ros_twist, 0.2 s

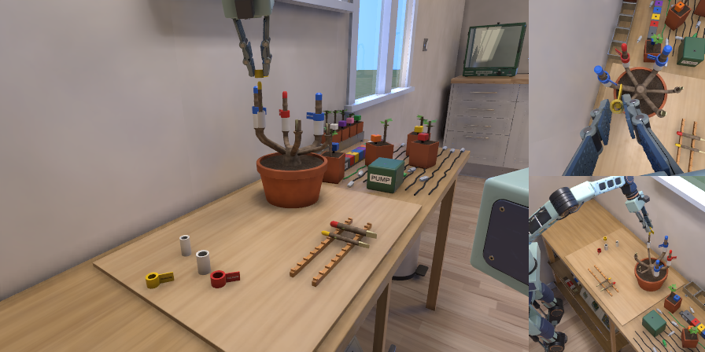R 688 90 361, 40 -28 -87, -57 -82 0, 21. Camera -50 416 376, 86 -38 -33, -42 -91 -4

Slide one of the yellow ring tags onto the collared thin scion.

twist: {linear: {x: 0.017, y: -0.006, z: -0.052}, angular: {x: 0.00, y: 0.00, z: 0.00}}
gripper: {position: 0.017}
